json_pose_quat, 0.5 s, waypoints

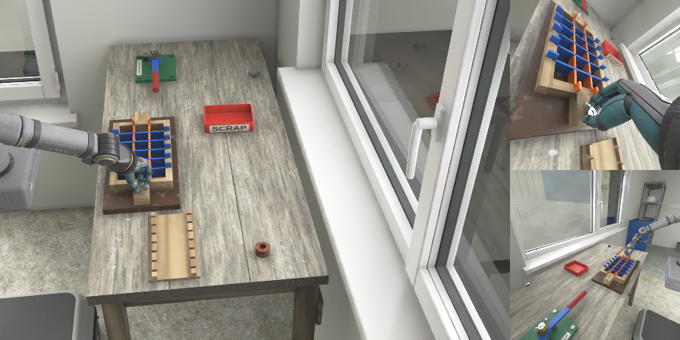R 448 -70 64, 3 -1 -100, 62 79 1, 12, tips 12 26 104, 20 49 105, 5 51 105. Base. Camera 545 -1471 1151, 11 79 -60, 99 -14 1
{"arm": {"position": [0.448, -0.070, 0.064], "rotation": [0.015, 0.326, 0.945, 0.001], "gripper": 0.012, "thumb": [0.012, 0.026, 0.104], "index": [0.020, 0.049, 0.105], "middle": [0.005, 0.051, 0.105]}, "base": [0.000, 0.000, 0.000]}

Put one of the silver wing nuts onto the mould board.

{"arm": {"position": [0.448, -0.070, 0.062], "rotation": [0.014, 0.521, 0.853, -0.002], "gripper": 0.000, "thumb": [0.013, 0.042, 0.099], "index": [0.019, 0.044, 0.104], "middle": [0.004, 0.041, 0.101]}, "base": [0.000, 0.001, 0.000]}
